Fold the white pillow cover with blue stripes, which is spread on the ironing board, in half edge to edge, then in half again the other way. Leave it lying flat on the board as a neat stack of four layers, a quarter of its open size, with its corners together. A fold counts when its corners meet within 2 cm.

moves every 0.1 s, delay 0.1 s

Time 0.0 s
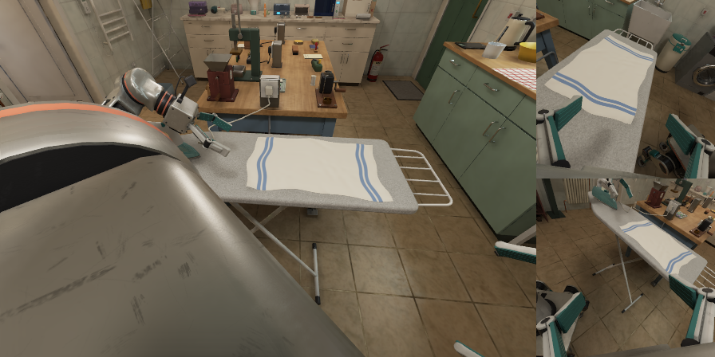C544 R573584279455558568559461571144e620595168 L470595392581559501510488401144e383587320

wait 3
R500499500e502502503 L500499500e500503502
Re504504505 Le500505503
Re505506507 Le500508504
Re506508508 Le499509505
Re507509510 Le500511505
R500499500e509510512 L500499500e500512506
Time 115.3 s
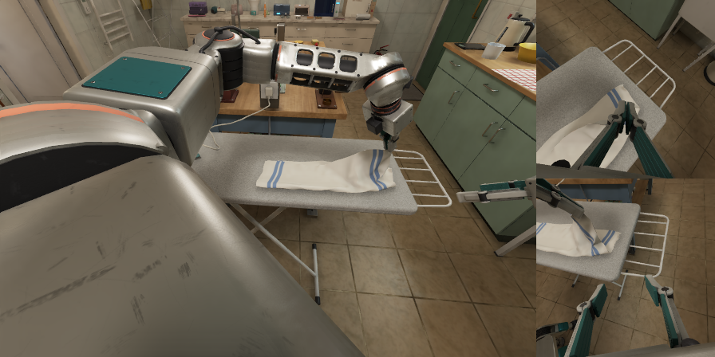C544 R628602345478577560594501534072e622553224 L589597386547584526548500413001e474534373

L495509438500510500500
L492515443499508500500e500501500
L491518452499507500500
L492517463499505500500
L493515473
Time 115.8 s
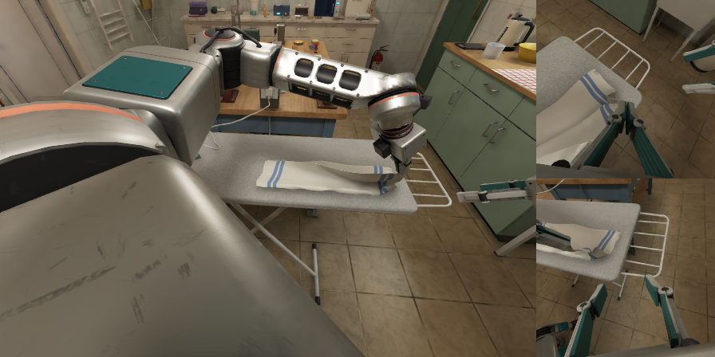C544 R628602345478577560594501534072e622553224 L588600362551583520537500407001e475535373

L495511482500503500500
hold
hold
hold
hold
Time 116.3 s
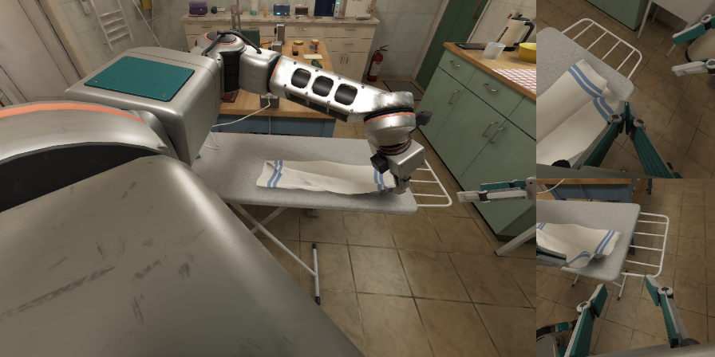C544 R628602345478577560594501534072e622553224 L586604356552583519534500406001e475536374

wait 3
L504505497
L508510495
L513519493
L516525494500501500500
L515526496500502500500
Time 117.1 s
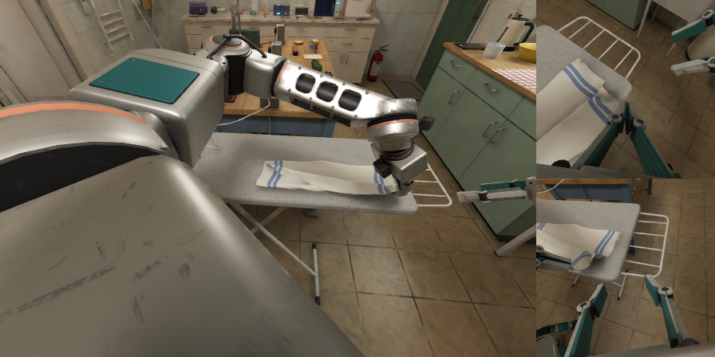C544 R628602345478577560594500534072e622553224 L589607355552584519534500406001e477537373

L513522498500503500500
L508514500500503500500
hold
hold
L500501500
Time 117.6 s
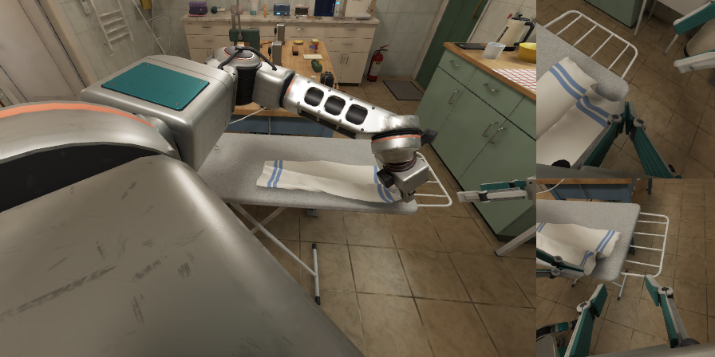C544 R628602345478577560594500534072e622553224 L593614354552584517531500405001e482542372

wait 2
L501502491
L502505481500500501500
L504508467499501502500
L505509459499501503500
L506508458499502503500
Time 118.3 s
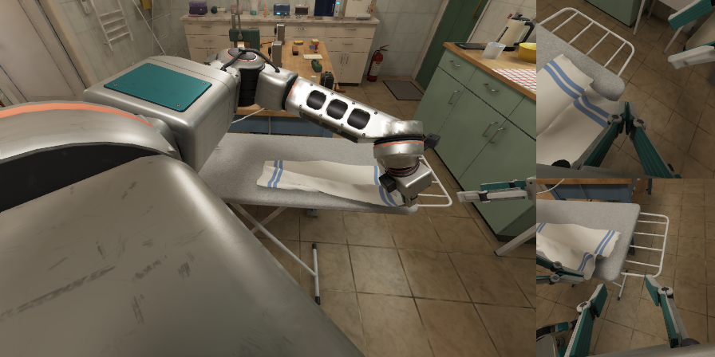C544 R628602345478577560594500534072e622553224 L594616347551584516531500405001e486543370

L505506463499502503500
L503505471499502503500
L502504479499502502500
L501502487
hold
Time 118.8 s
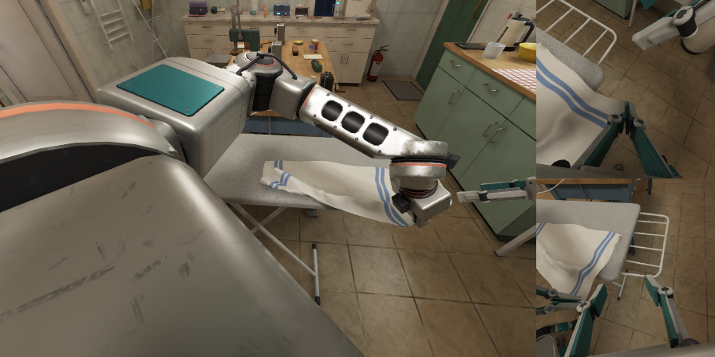C544 R628602345478577560594501534072e622553224 L595618335548586514528500404001e493543367

hold
L500500499
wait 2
L502493506500501500500
L504486515500502499500e494488503
L507474528501503499500e487484506
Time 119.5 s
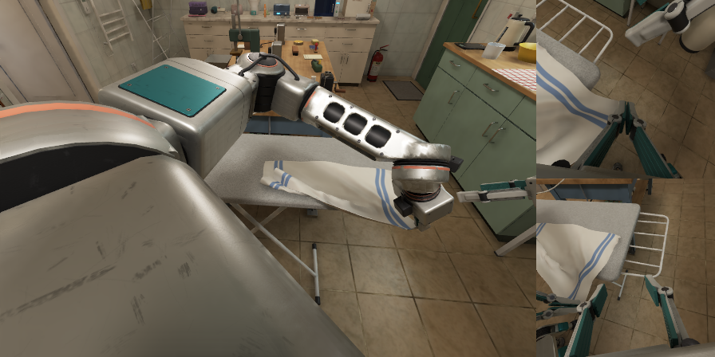C544 R628602345478577560594500534072e622553224 L595618334548587514528500404001e493543367

L508468537501504498500e485482506
L509464545501505498500
L510465549500505497500
L510468553500505497500
L510473556500505497500
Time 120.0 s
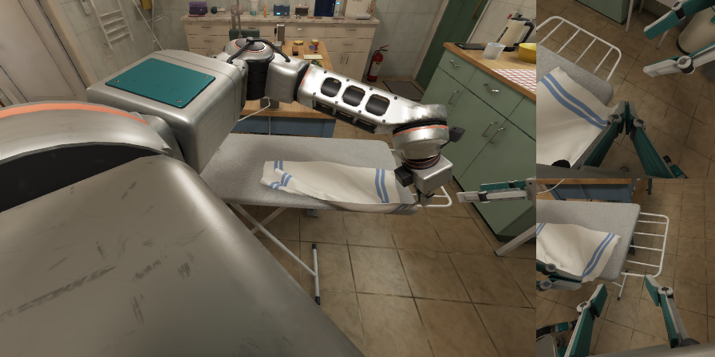C544 R628602345478577560594500534072e622553224 L599607348551585512523500403001e487537370

L509484558501505497500
L508496559501506496500
L507511558501506497500
L507522557501506496500
L507530553501505497500
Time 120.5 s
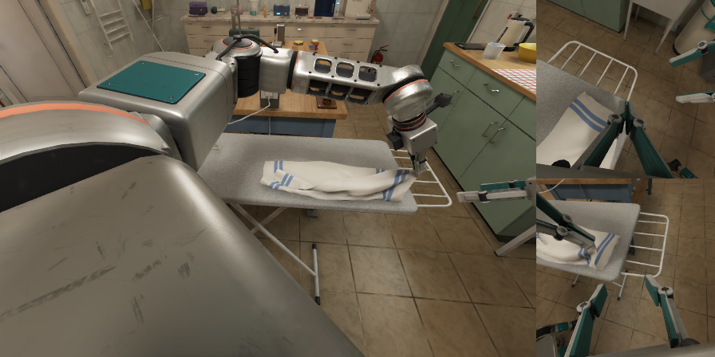C544 R628602345478577560594500534072e622553224 L602602373555583507514499401001e483540371

L506536550501505497500
L504537542501504497500
L503535535
L502530527501502498500
L502522520
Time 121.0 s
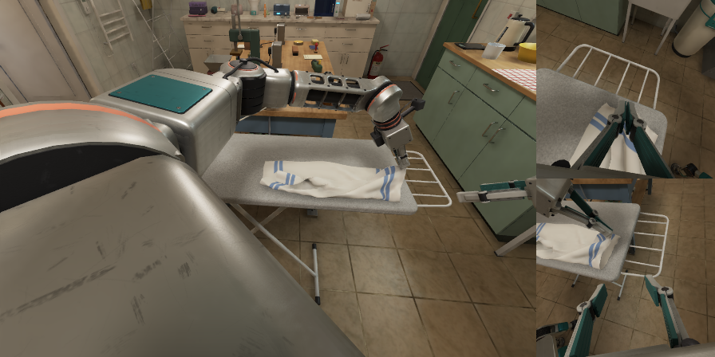C544 R628602345478577560594500534072e622553224 L604614389558581504508499400001e484549370

L501514512
hold
L500502502
hold
hold
hold
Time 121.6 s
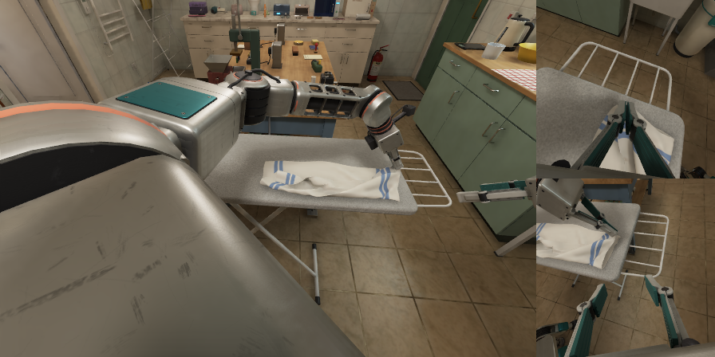C544 R628602345478577560594500534072e622553224 L605620394559581504507500400001e486553369

hold
R500499500
Re501501499 L500499500e500500501
Le498503501
Re502505499 L500499500e499505502
R500499500e503507499 Le498507503
R500499500e504509499 L500498500e498509504
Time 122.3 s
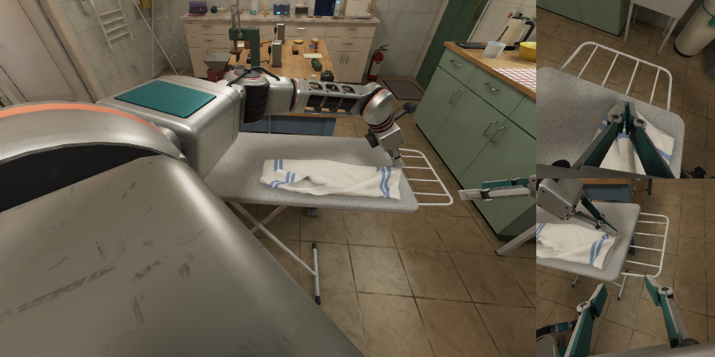C544 R628600345478577560594500534072e622551224 L605618394559581504508500400001e486551370

R500499500e505511499 L500499500e497511504
Re506512499 Le497512505
Re506513499 Le497513506
Re507514499 Le497514506
Re508514499 Le497514507
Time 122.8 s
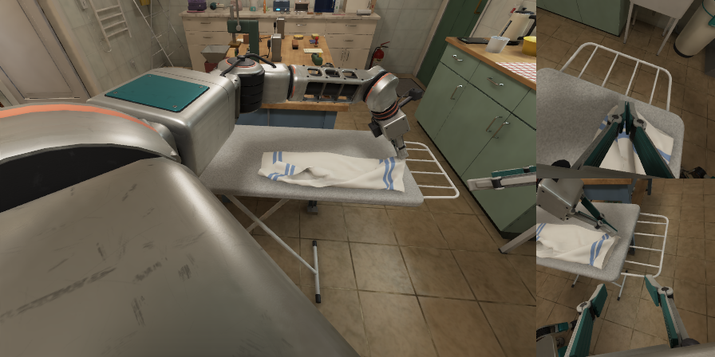C544 R627589344478577560594500534072e623545223 L603607393559581505508500400001e483545370

Re508514499 Le498514507
R500500500e509513499 Le498513507
R500501500e508512499 L500501500e498512507
Re507510500 Le499510506
R500502500 L500502500
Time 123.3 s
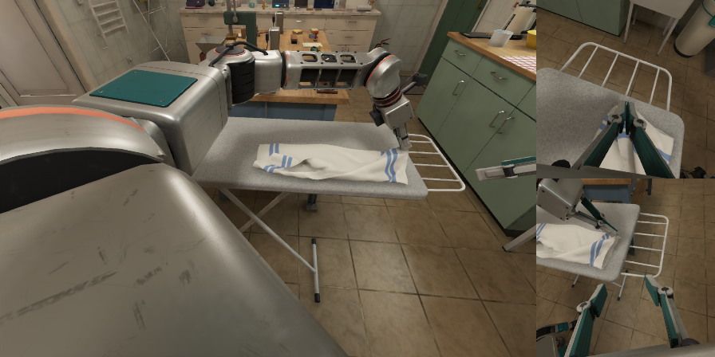C544 R624579341478577560594500534072e623540220 L600597390559581505508500400001e479540370

Re503506500 Le500506503
hold
hold
hold
hold
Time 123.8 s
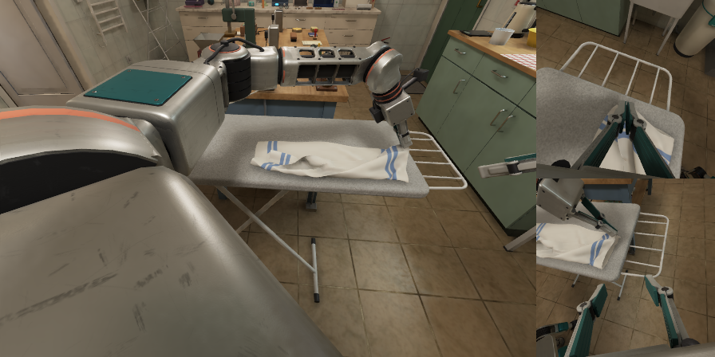C544 R622577340478577560594500534072e623539219 L599594389559581505507500400001e477540370

hold
hold
hold
L500503500500501500500
L501506501
L502512503500502500500
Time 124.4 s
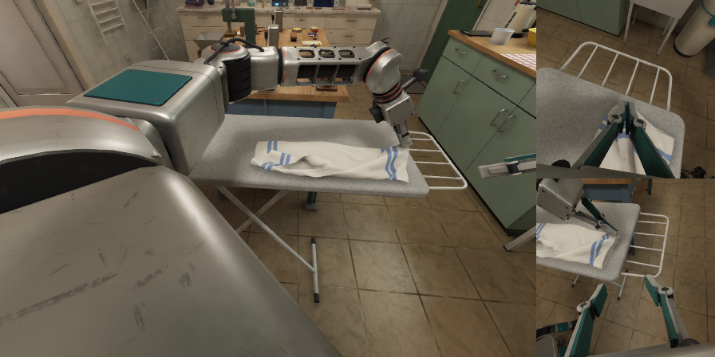C544 R622577340478577560594500534072e623540219 L599595389559581504507500400001e478540371

L502517504500502500500
L502516504500502500500
L501512504500501500524
L501508508
L500507513500500500528
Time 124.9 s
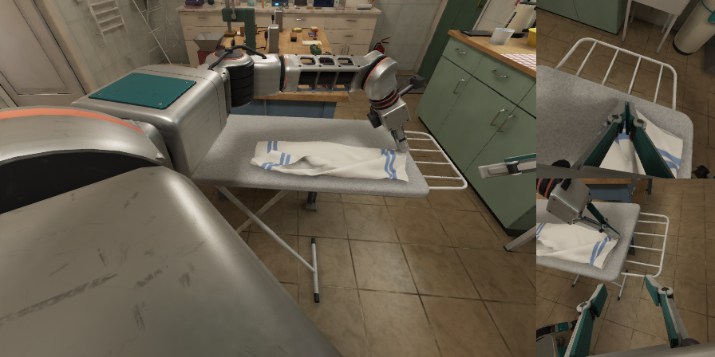C544 R622577340478577560594500534072e623539219 L600600391559581503505500400001e479543370

L500506517
L500502518500500500519
L499490514
L496477508500500500506
L488465503
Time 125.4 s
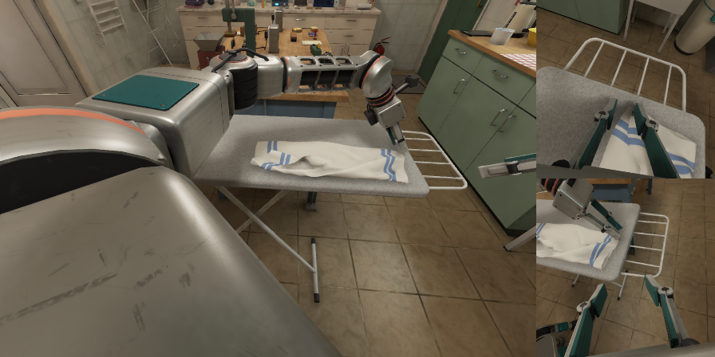C544 R622577340478577560594500534072e623539219 L599600397559581503505500400038e481544369

L476460501500499501506
L460461500500498502500
R499500501500500500480 L446467498500497504503
R494501507502503500500 L436475497499497505500
R488501514503506500460 L432480496499497505500
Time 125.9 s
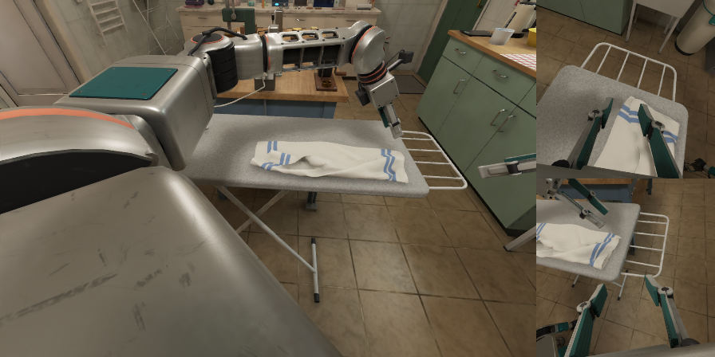C544 R622577341478576561594500534063e623540219 L584585397557582505508501400049e465535373

R479503524505510501500 L430483496499497505500
R473504531507513501473 L429485496499496505500
R469506537508515501500 L428488494498496505500
R467508541509516501481 L428491492498497506500
R467512544509516501500 L428495490498497506500
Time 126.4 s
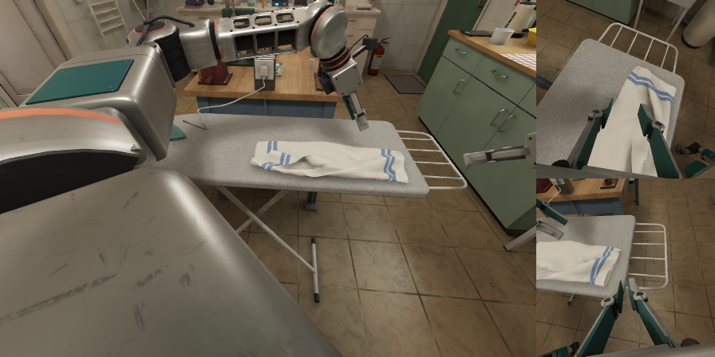C544 R614578351487572568598499520007e621542222 L559579395552585507513500401049e445532374

R469515546509516501500 L428499488498497506500
R472519546509516501500 L428503486499497506500
R475523546509515500500 L428506484499498506500
R479524543508514500500 L429509483498498506500
R482523540508512499500 L430510483498498506500
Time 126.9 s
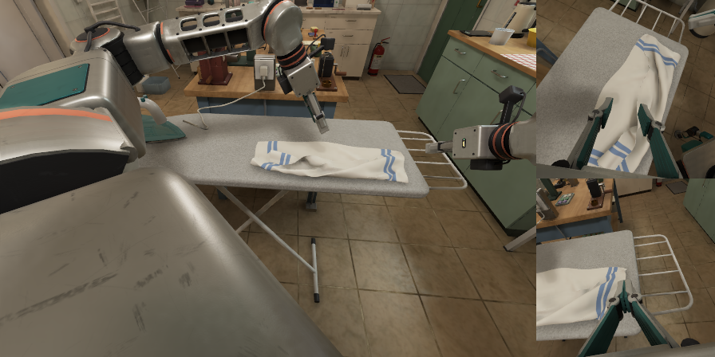C544 R601586371503562578600500497000e609549236 L528579390545589508517500401049e417534367

R485520533506510499500 L435512482498498507500
R488516526505508499500 L441514483498498507500
R493510516503506500500 L452516485498498506500
L464516488498498505500
R500502503 L478512492
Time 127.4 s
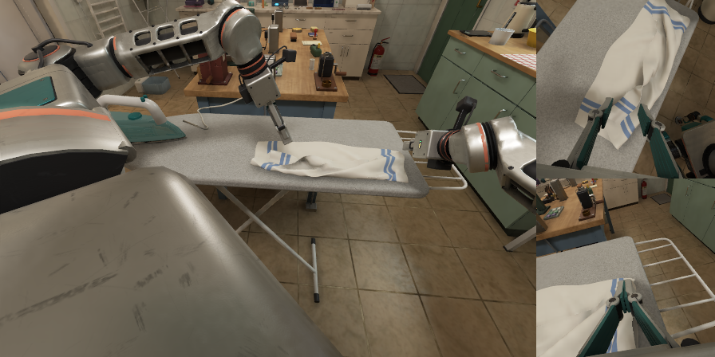C544 R597592380511558581599500487000e601553243 L507584384539592508520500402049e402538360

L489507495
hold
L499501499500500501500
hold
hold
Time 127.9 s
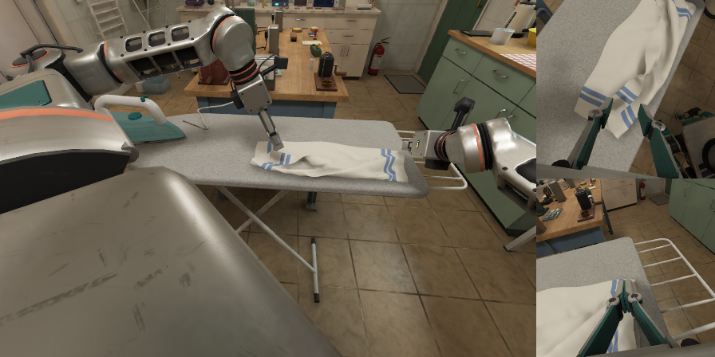C544 R597592381511557581599500486000e600554244 L503586382537593507520500402049e398540357

hold
hold
R501505504 L499504501500503501476
R501511508 L499509502500506502500
R501521514 L497516503500511504500
R501527516 L497522503501514506500
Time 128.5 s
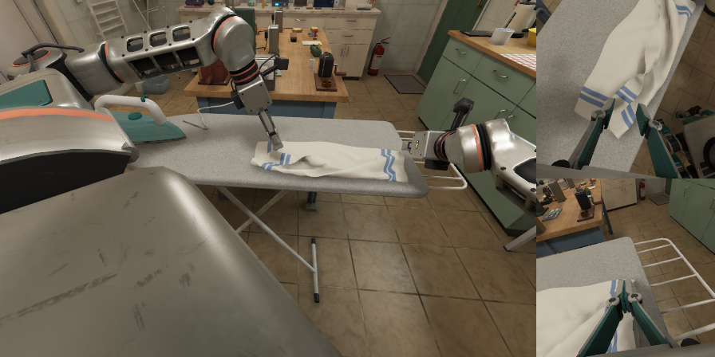C544 R597593382511558581599500486000e598554245 L503587382536593507518500402031e399540357

R501527514 L496527503501516507500
R501523509 L496530503501516507500
R501517504 L497528503501513505500
R500511502 L498525502
R501507501 L499520501500504502500
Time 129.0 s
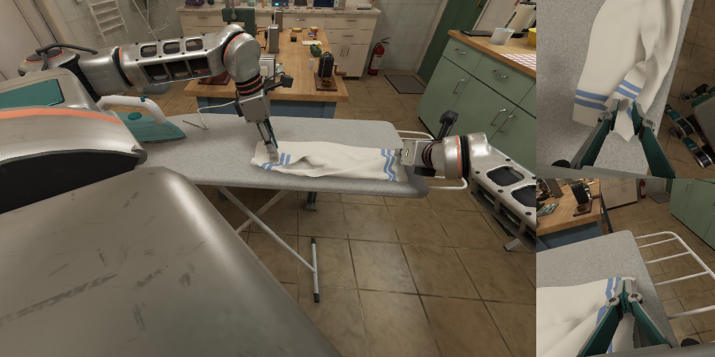C544 R597603386511558581599500486000e590559249 L502598384529596501497502400025e402540360

L499516500
L500512500
R500502500500500500500 L500510500
L500506499500500500497
L500503498500500500504
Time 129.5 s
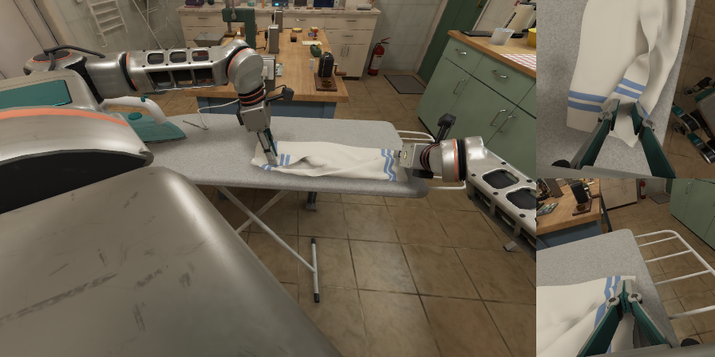C544 R597604387511557581599500486000e590560249 L501603384527596500495501400025e403541360

L500503497500500500500
L500503496500500500504
L500503495
L499502495499500500504
L499502495499500500500
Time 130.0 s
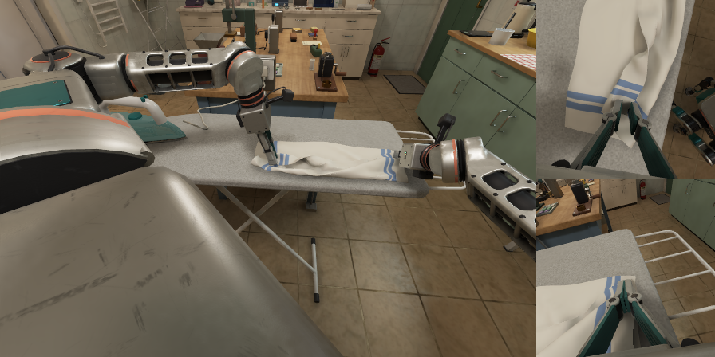C544 R597604387512557581599500486000e590560249 L501604383528596501494503400015e402541360

L499502496499500500504
L500502495
L500502496
hold
hold
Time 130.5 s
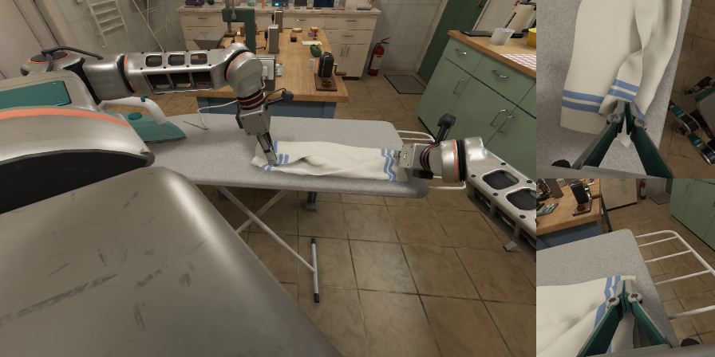C544 R597604387512557581599500486000e590560249 L501604381528596500494502400004e402541359

hold
L500502499500500500495
hold
hold
hold
L500501500
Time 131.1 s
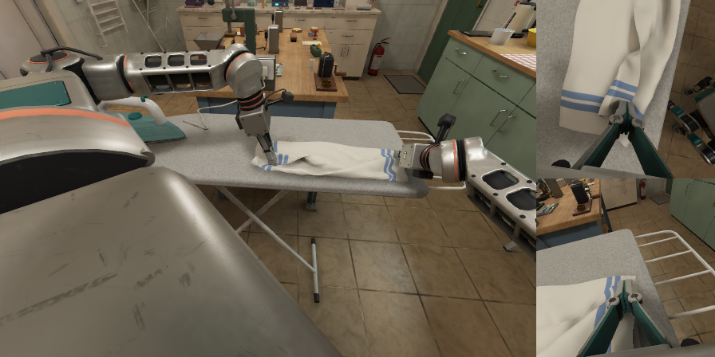C544 R597604387512557581599500486000e590560249 L501604381528596501494502400000e401541359

L500500500
L500496500
L500490500
L500482501499498499500
L499474502498496497500
L499475502497495496500
L499482502498496497500
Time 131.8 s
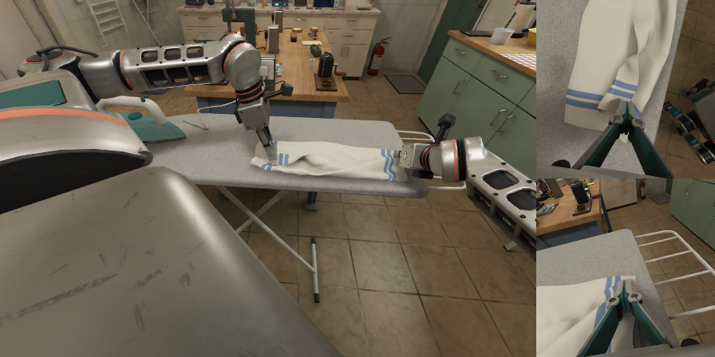C544 R597604387512557581599500486000e590560249 L501598381529596500497501400000e401540359

hold
hold
hold
hold
L501503501500502503536
L502506502500504506500
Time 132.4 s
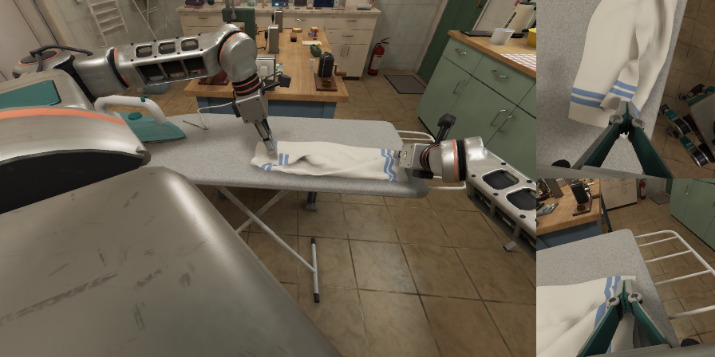C544 R597604387512557581599500486000e590560249 L501595381531595500499500400000e400540358

L504509504500505509500
L504510504500505509500
L503507503500504507500
hold
hold
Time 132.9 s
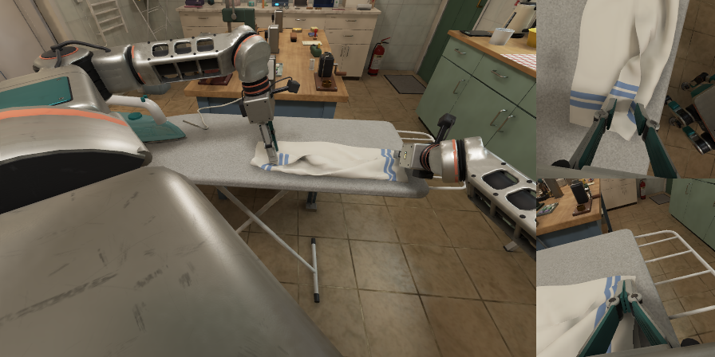C544 R597604387512557581599500486000e590560249 L502598382521598498493499400036e407539362

L500501501
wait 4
L500501501
hold
hold
L500507500503508500496
L500512499505514501500
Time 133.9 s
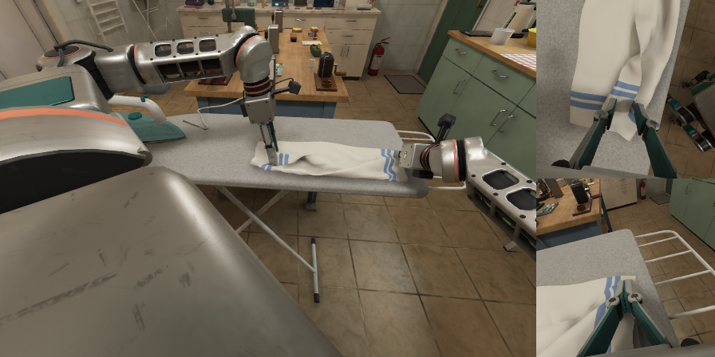C544 R597604387512557581599500486000e590560249 L502598383521598498493499400036e407539363

L500516498505515501500
L500514499
L500512500
L500509500
L500507500
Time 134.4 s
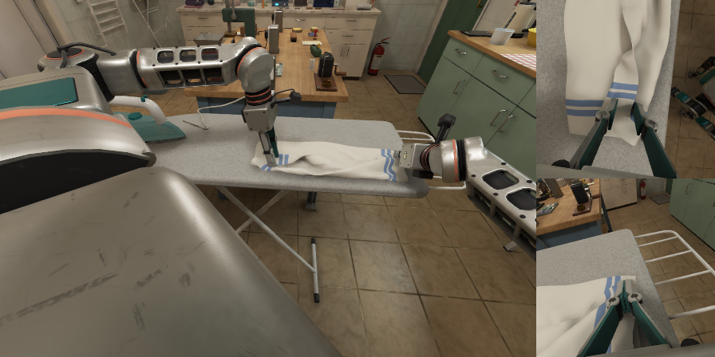C544 R597604387512557581599500486000e590560249 L502603382520598500479504402032e407540363

L500505500500500500497
L500506499500500500496
L499506497500500500504
L499506496500500500505
L499505496500500500492
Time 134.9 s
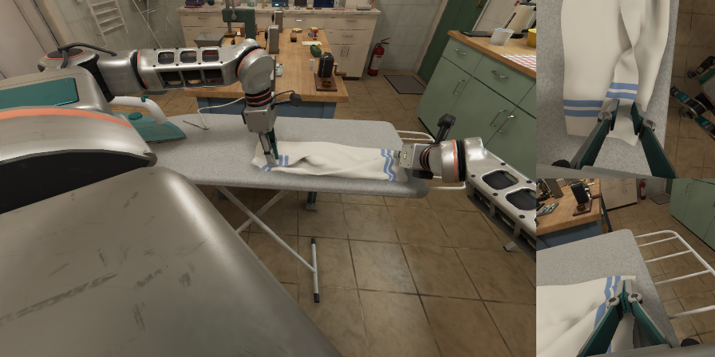C544 R597604387512557581599500486000e590560250 L502604382520598500479504402025e407540363

L499506496
L499505496500499500494
L499505495
L499505495500499500495
L498505494
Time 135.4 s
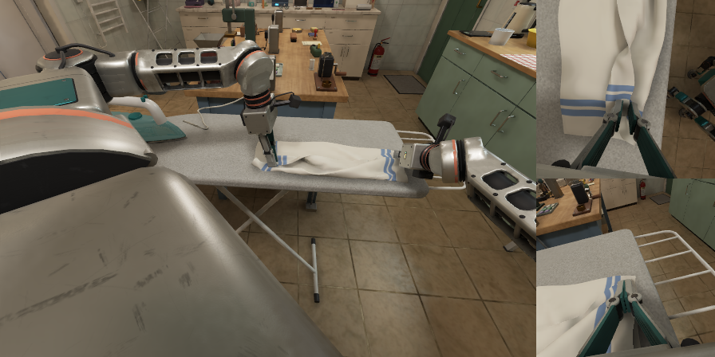C544 R597604387512557581599500486000e590560249 L501604380520598500479504402008e406540362

L499505495
L499505495499500500495
hold
L499504498
hold
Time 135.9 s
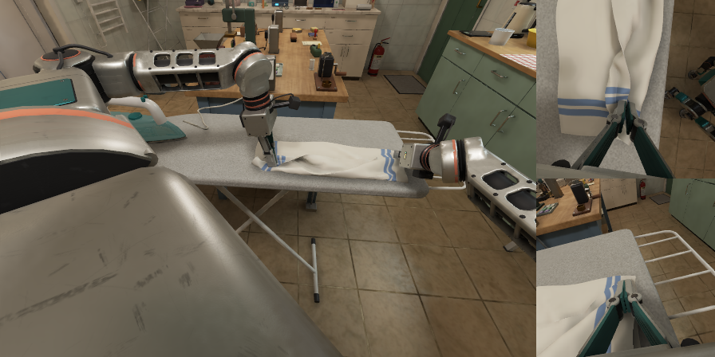C544 R597604387512557581599500486000e590560249 L501604379520598501479505402003e406540362

hold
hold
hold
L499505498499500501500
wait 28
L499504499
L499499498
L499494498
L500487499
L500482500
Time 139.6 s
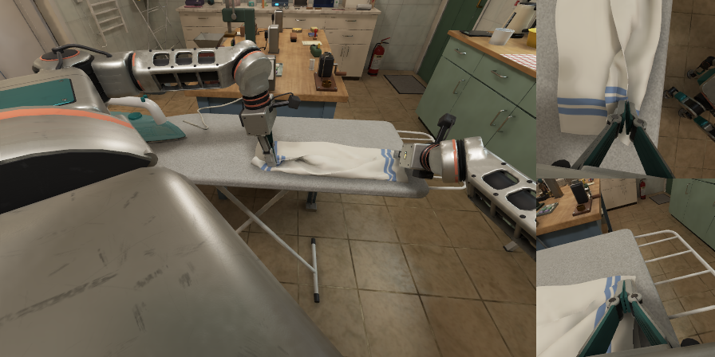C544 R597604387512557581599500486000e590560249 L501603379520598500479504402002e405540362

L501480500
L500481500
L500487500
hold
hold
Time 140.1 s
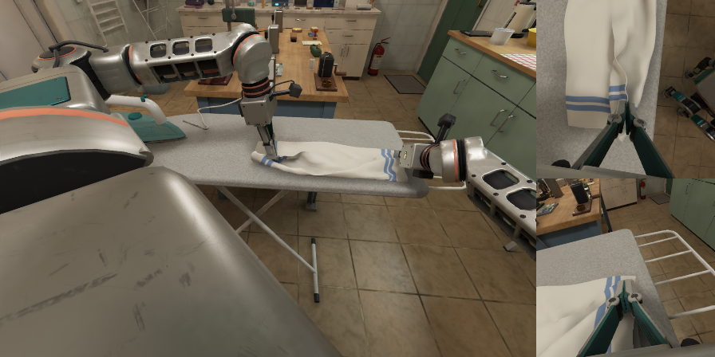C544 R597604387512557581599500486000e590560249 L501596378520598500479504402002e406539362

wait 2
L500506501
L500512502
L499516502
L499516502500500500510
L498511501500500500508
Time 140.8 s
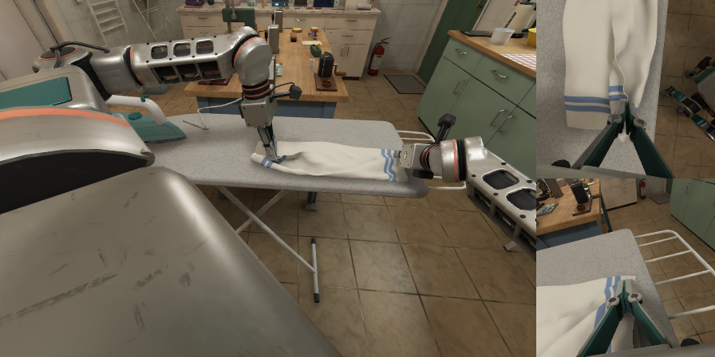C544 R597604387512557581599500486000e590560249 L501599379519598500479504402002e406540362

L499506500
L499502499
L500501498
hold
hold
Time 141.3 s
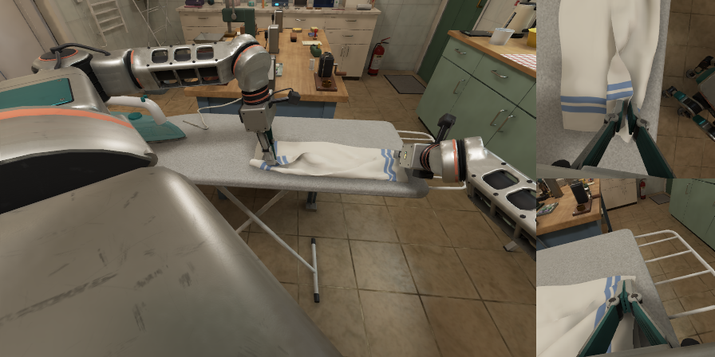C544 R597604387512557581599500486000e590560249 L500601379519598500479504402010e405540362

hold
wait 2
L500499499499500505500
L501498499498500510490
L502498499498500510500
hold
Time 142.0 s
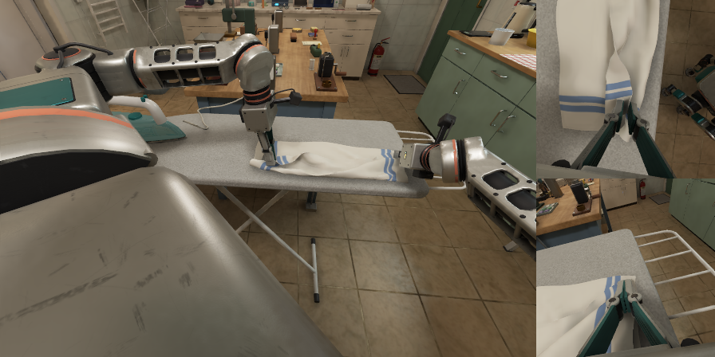C544 R597604387512557581599500486000e590560249 L500601378516599499479502402010e407540363

hold
hold
hold
hold
L500497501
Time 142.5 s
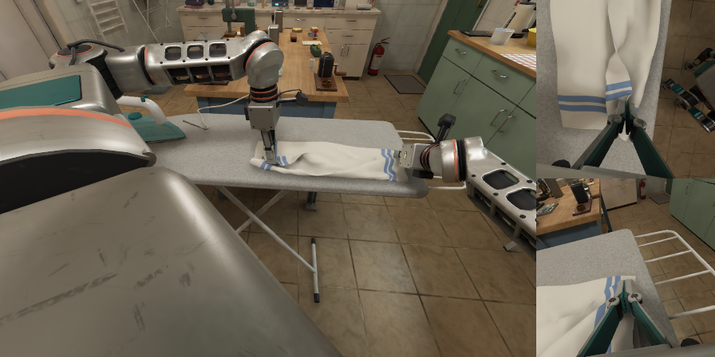C544 R597604387512557581599500486000e590560249 L501600378510599498479500402002e411539365

L500492501
L500486501
L500483500
L500487500
hold
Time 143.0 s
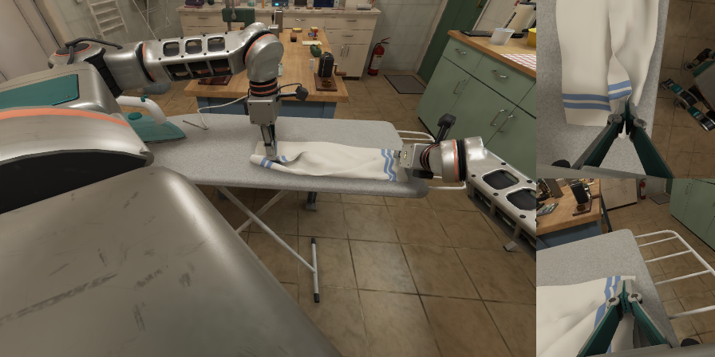C544 R597604387512557581599500486000e590560249 L501596378510599498479500402002e411539365

hold
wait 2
L500507500
L500514500
L500518500
L500517500500500500510
